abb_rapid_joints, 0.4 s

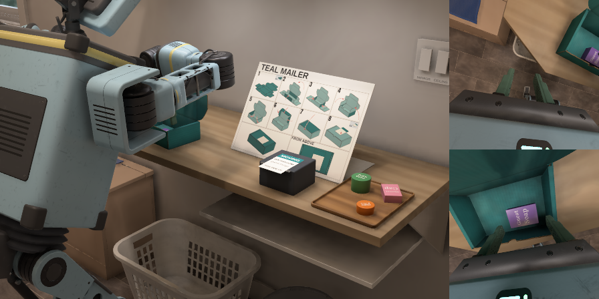R joints 120 5 -94 88 85 -87 96, 495 43 88, 14 -2 -99, -22 -97 -1, 87. L joints 109 79 -68 141 82 -90 61, 394 319 159, 35 -1 -94, 0 -100 1, 41. Torso joints 406. Base. Camera -896 -1200 738, 75 54 -38, 58 -82 -2
T_ROB_R: MoveAbsJ [119.5,5.2,-94.1,87.9,85.0,-86.6,96.0], vmax, fine, tool0;
T_ROB_R: g_MoveTo 86.6;
T_ROB_L: MoveAbsJ [108.6,79.0,-68.1,140.8,82.0,-89.8,60.8], vmax, fine, tool0;
T_ROB_L: g_MoveTo 40.7;
Set_torso [406.2];
Set_base [0.0,0.0,0.0];

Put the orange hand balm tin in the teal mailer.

T_ROB_R: MoveAbsJ [121.5,16.4,-92.3,102.9,85.5,-89.3,100.3], vmax, fine, tool0;
T_ROB_R: g_MoveTo 83.6;
T_ROB_L: MoveAbsJ [108.6,78.9,-68.1,140.8,82.0,-89.9,60.9], vmax, fine, tool0;
Set_base [0.0,-0.1,0.0];
